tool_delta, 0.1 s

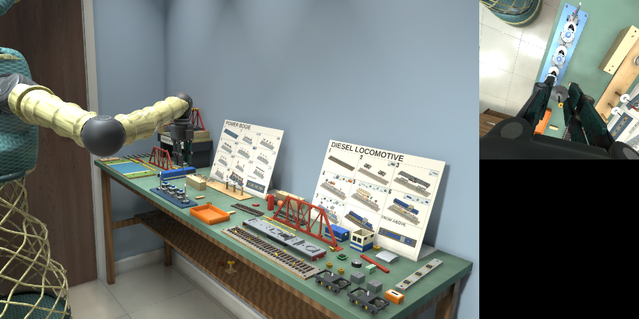R -220 359 1514, 2 100 0, 73 -2 68, 28. Base. Camera 529, 1 22 97, 100 -3 0

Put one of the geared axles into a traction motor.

R508485517501500508492 B500500500
